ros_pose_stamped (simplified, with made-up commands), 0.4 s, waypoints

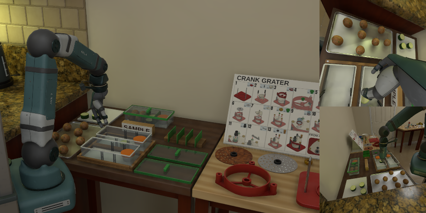R 361 241 109, 10 -56 -82, -3 83 -56, 32, tips 15 15 124, 15 80 125, 6 44 73. Base. Camera -136 -1217 797, 43 82 -38, 89 -46 -1
pose: {position: {x: 0.3612, y: 0.2414, z: 0.1089}, orientation: {x: -0.030, y: 0.955, z: -0.293, w: 0.042}}
gripper: {position: 0.0318}
thumb: {thumb_x: 0.0151, thumb_y: 0.0148, thumb_z: 0.1243}
index: {index_x: 0.0153, index_y: 0.0796, index_z: 0.1252}
middle: {middle_x: 0.0062, middle_y: 0.0437, middle_z: 0.0734}
base: {forward: 0.0000, left: 0.0000, turn_left: 0.000}

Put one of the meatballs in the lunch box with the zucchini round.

pose: {position: {x: 0.3057, y: 0.2847, z: 0.0999}, orientation: {x: 0.240, y: 0.940, z: -0.240, w: -0.042}}
gripper: {position: 0.0323}
thumb: {thumb_x: 0.0151, thumb_y: 0.0145, thumb_z: 0.1242}
index: {index_x: 0.0153, index_y: 0.0798, index_z: 0.1251}
middle: {middle_x: 0.0062, middle_y: 0.0437, middle_z: 0.0739}
